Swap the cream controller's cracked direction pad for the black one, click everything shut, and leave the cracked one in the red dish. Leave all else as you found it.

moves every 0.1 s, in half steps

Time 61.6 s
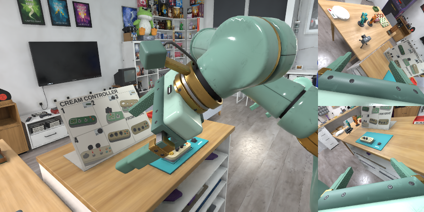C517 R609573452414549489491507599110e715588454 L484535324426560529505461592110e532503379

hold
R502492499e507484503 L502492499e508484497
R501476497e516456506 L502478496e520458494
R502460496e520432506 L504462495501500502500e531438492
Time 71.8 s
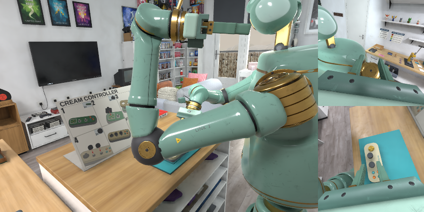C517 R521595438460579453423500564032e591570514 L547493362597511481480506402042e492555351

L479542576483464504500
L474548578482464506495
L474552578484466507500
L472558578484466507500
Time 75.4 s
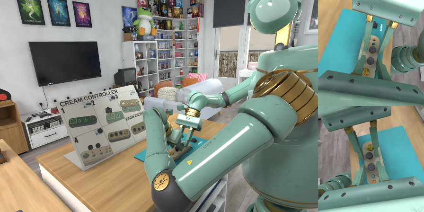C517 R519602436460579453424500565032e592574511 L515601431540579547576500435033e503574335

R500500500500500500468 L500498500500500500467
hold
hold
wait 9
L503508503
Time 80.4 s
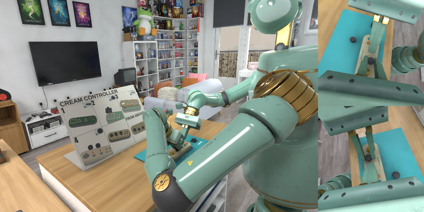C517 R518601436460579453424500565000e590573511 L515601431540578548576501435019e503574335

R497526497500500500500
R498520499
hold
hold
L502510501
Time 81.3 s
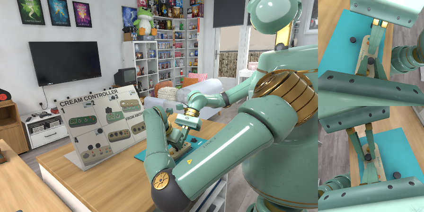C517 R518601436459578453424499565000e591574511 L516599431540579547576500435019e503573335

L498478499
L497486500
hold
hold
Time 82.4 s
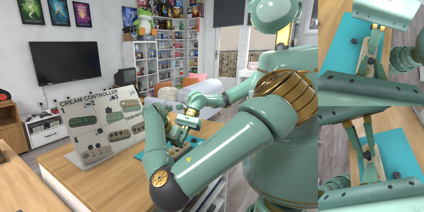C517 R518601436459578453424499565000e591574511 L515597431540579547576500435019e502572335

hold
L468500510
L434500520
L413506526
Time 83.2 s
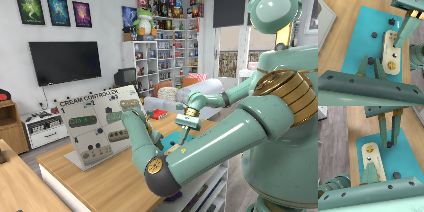C517 R518601436459578453424499565000e591574511 L496605437540579547576500435019e499570344

L497534500500500500513
L500516500
hold
hold
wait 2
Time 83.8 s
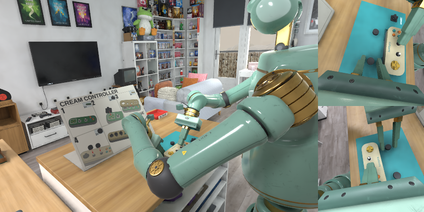C517 R518601436459578453424499565000e591574511 L496608437540579547576500435032e500571344

L497474500
L503448500500498500517
L529446496
L562464491500500500531
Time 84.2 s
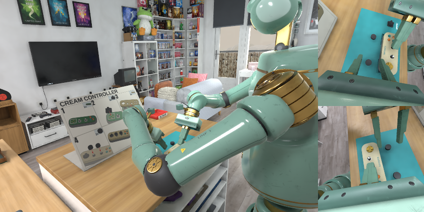C517 R518601436459578453424499565000e591574511 L499600436539579547576500435049e499569342

L577484491
L576500490500500500504e518526484
L556516492
L532526496
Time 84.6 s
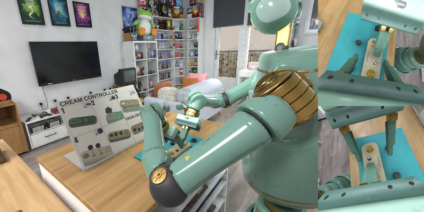C517 R518601436459578453424499565000e591574511 L513599434539579547576501436072e502573339

L511532499
L503532500
L500522500
hold
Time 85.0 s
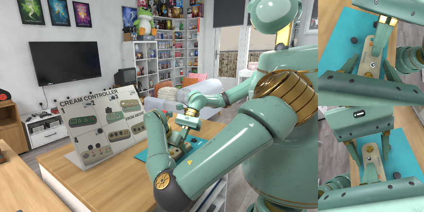C517 R518601436459578453424499565000e591574511 L515604434539579547576501435072e504576338

hold
L497500500498500499460
L497500500498500499460
L499500502500500500460
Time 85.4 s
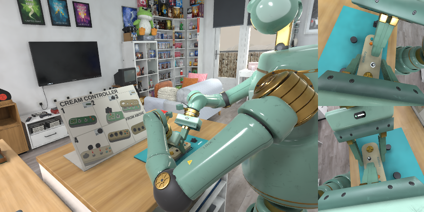C517 R518601436459578453424499565000e591574511 L515605434540579547576500435057e504576338

L497500500500500500490
L497500500500500500490
L497500500500500500490
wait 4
L497496500
L497492500
L497488500
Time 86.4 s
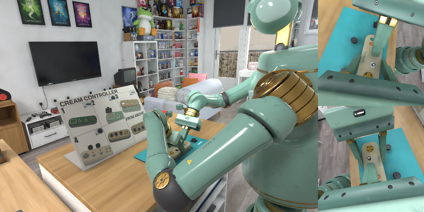C517 R518601436459578453424499565000e591574511 L515604434540579547576500435057e504575338

L499490502
L499494502
hold
hold
hold
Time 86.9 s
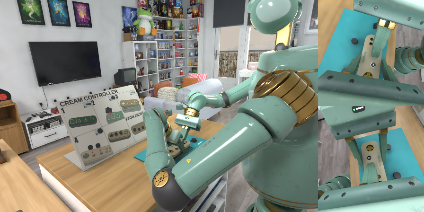C517 R518601436459578453424499565000e591574511 L515602434540579547576500435057e503575338

R503498503
R507478504 L498498499
R507462504 L498480496
R507460504500500500524 L493464489
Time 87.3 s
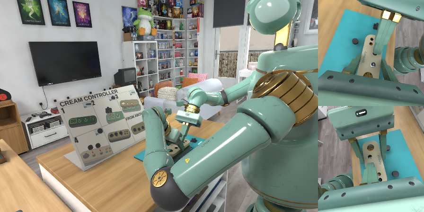C517 R519596436460579453424500565000e590572512 L514600433540579547576500435057e502574338

R506472502 L473472467
R503484500501500498521 L452490442501500498500
R492494494503500497500 L439498426
R486502486504500498500 L436498423
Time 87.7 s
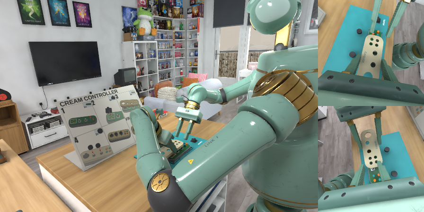C517 R518593436461580454424500565036e588569512 L504597421540579547576500435057e502569329

R478510476507500495500 L436498423e508476444
R470514470508500494500 L439498426
R464516465509500492500 L447500435
R464518465508500494500 L460500451
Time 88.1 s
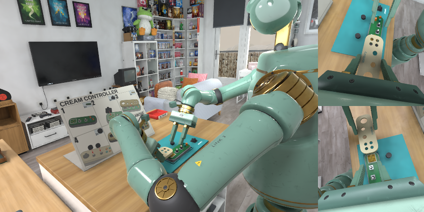C517 R512597429465584459424500565036e579568506 L492597407540579547576500435057e503564318

R467516468508500494500 L478498474
R471514473507500495500 L492498491
R483508483505500497500
R494502495
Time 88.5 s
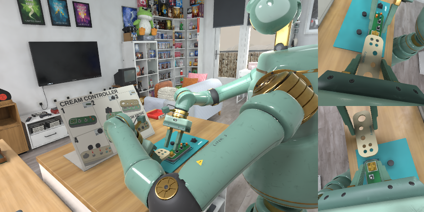C517 R506599424468587462424500565036e571566499 L490597405540579547576500435057e503562316

hold
hold
hold
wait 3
R504500498 L503498500
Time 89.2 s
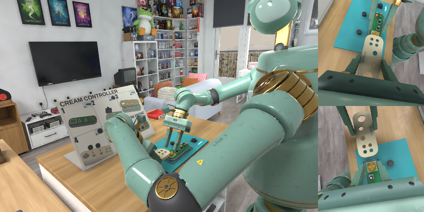C517 R506599425467587462424500565036e571566499 L490597405540579547576500435057e503562316

hold
L503500500
L503500500
hold
R500500500
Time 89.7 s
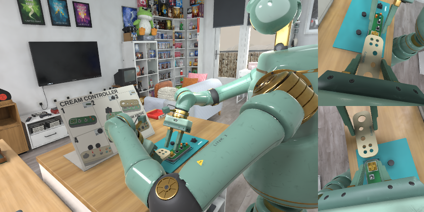C517 R507599424467587462424500565036e571566499 L490597405540579547576500435057e503562316

R500510500
R501522498
R501526498
R500520500
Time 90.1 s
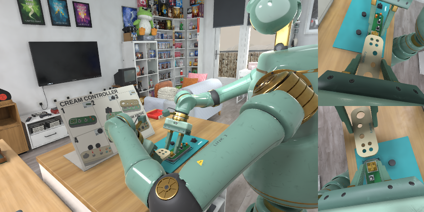C517 R507603424468587462424500565036e571568498 L490597405540579547576500435057e503562316

R500510500
hold
R503500500
R503500500500500500464
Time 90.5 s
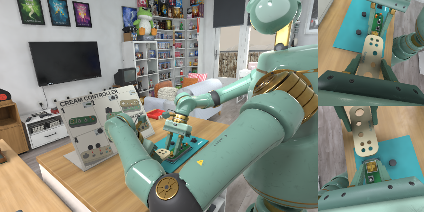C517 R507604424468587462424500565036e572569498 L490597405540579547576500435057e503562316

hold
hold
R500500500
hold
hold
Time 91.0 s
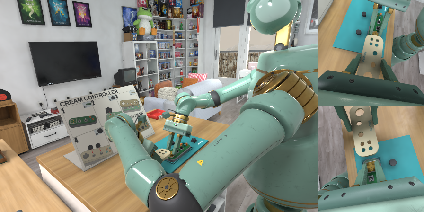C517 R507604424468587462424500565022e572569498 L491597405540579547576500435057e503562316

R500476500e497496500
R500454503500502500500
R504448517499506502500
R508458538499512502500
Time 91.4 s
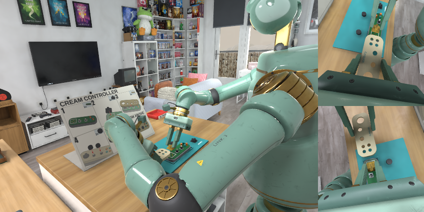C517 R507596427466586463426500567022e571566500 L490597405540579547576500435057e503562316

R512474570499522502500
R516488597500530500500
R520494610502532501500
R519494612500534503500
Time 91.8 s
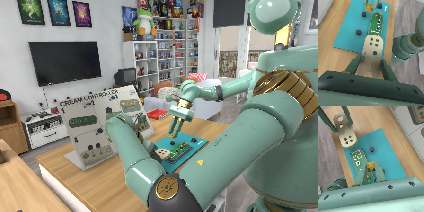C517 R511593447458586471442499581022e581564511 L490597405540579547576500435057e503562316

R519494612500534503500
R520496613500534503500
R520494613502536501500
R520494610500536500500
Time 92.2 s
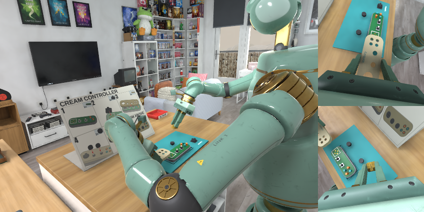C517 R515592471450585483465498594022e597563521 L491597405540579547576500435057e503562316

R519494612500534503500
R518496613500534503500e567494522
R512496614500536503500
R503498615500536503500
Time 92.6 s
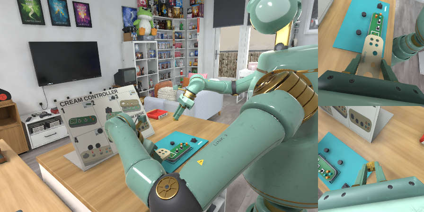C517 R518591495446584495489498599022e611561526 L491597405540579547576500435057e503562316

R491502614502536501500
R482504612502536501500
R470506611500538503500
R460508607502536504500
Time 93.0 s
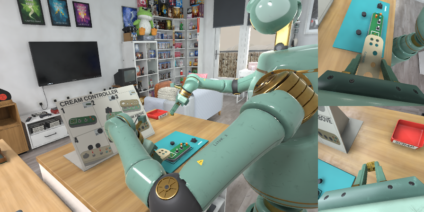C517 R513593518445583509516499599022e614559527 L491597405540579547576500435057e503562316

R453510604502536504500
R450510601502536504500
R448510600500536503500e448490491
R448510600500534503500e441478493
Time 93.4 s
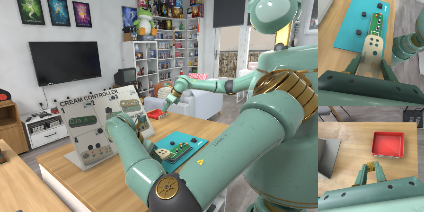C517 R503595540448582523540500592022e605559525 L491597405540579547576500435057e503562316

R450510601502534504500e437468492
R451512597503534503500e431462486
R457506584503530503500e433466481
R466504566503524503500e440478476
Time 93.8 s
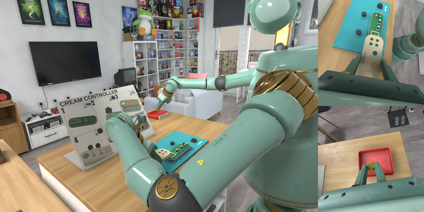C517 R494598559454582534560500580022e591552522 L490597405540579547576500435057e503562316

R481502536502514501500
hold
R498496499502500501500
hold
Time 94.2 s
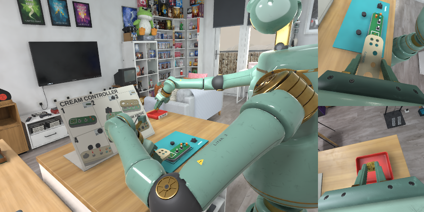C517 R492598562454581537563500578022e586551520 L490597405540579547576500435057e503562316

hold
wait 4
R498498499
hold
R501498498
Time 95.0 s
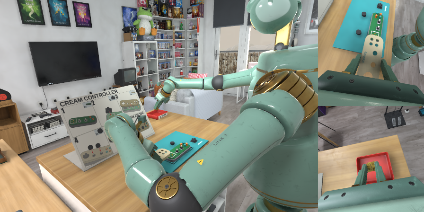C517 R492598562454581537563500578022e586551520 L490597405540579547576500435057e503562316

hold
R503502500
R503520500
R503538500
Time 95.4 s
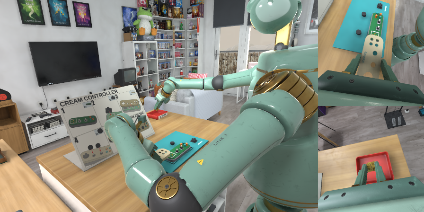C517 R492599562454581537563500578022e586552520 L490597405540579547576500435057e503562316

R503546500
R503542500
R504530498
R503520497500500500514
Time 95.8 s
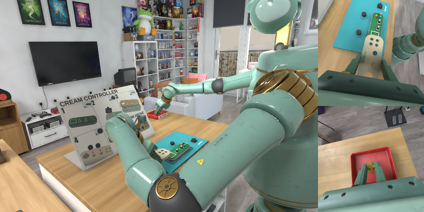C517 R493608562454581537563500578022e586556518 L490597405540579547576500435057e503562316

R500508500
hold
hold
hold
R503498500
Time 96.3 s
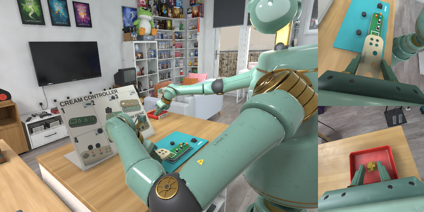C517 R492609562454581537563500578036e585556518 L490597405540579547576500435057e503562316

hold
hold
hold
R500468500
R503440497
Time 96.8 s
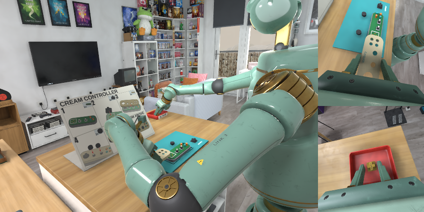C517 R493607562454581537563500578036e586555518 L490597405540579547576500435057e503562316

R508432484500492500500
R517450464500484500500
R526470438500474497500
R534492419500464497500
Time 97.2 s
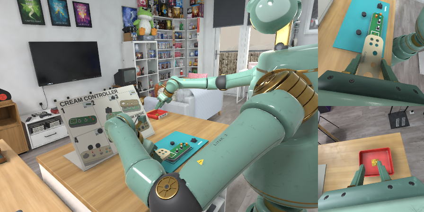C517 R496596555451581532554499584036e594551524 L490597405540579547576500435057e503562316

R539500410500460497500
R540502405500460497500
R538502407498460496500
R538504407498458496500
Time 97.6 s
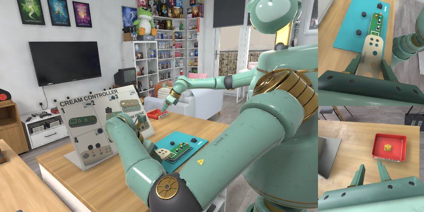C517 R503596536446582518529498596036e605552528 L491597405540579547576500435057e503562316

R541502407498458496500
R542504405498458496500
R541502407498460496500
R541502407500460497500
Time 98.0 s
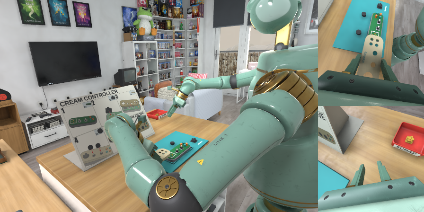C517 R511597517445583502500498600036e613552530 L491597405540579547576500435057e503562316

R541502407500458497500
R541502407498458496500
R541502407498460496500
R544502406500460497500
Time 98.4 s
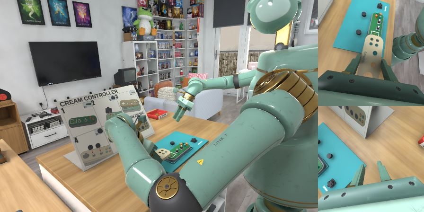C517 R520597498448585487471498596036e616551530 L491597405540579547576500435057e503562316

R544502406500458497500
R544502406498458496500
R543502408498460496500
R544500409500460497500
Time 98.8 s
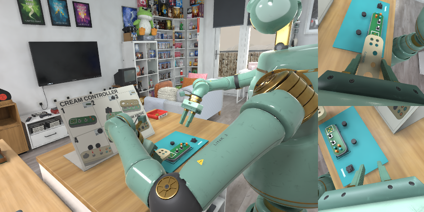C517 R529598479456586473445498584036e616552530 L490597405540579547576500435057e503562316

R544500409500460497500
R542506418500462497500
R530522439500472497500
R518536463500484497500
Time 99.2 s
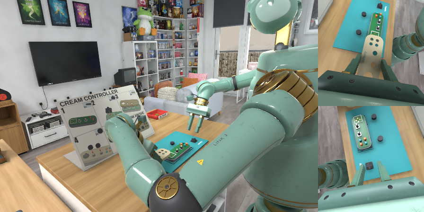C517 R537600462466587463426499567036e611554529 L490597405540579547576500435057e503562316

R508528484
hold
hold
hold
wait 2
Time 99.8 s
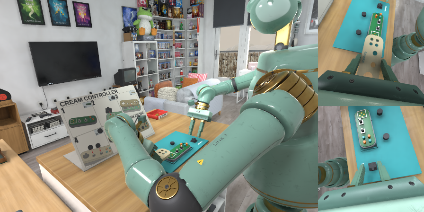C517 R538603460468587462424500565036e611556528 L490597405540579547576500435057e503562316

hold
hold
hold
R502500501
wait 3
R499510502
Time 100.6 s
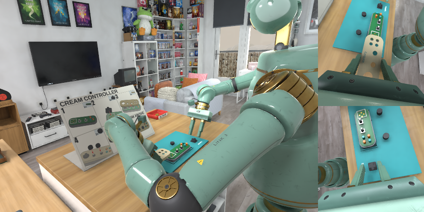C517 R538604461468587462424500565036e611556528 L490597405540579547576500435057e503562316

R499522502
R499524502
R500520500
R501512498
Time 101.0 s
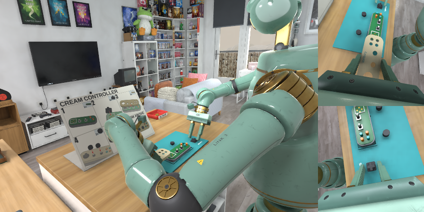C517 R537608461468587462424500565036e612558527 L490597405540579547576500435057e503562316

R501504498
hold
R500498500500500500464
hold
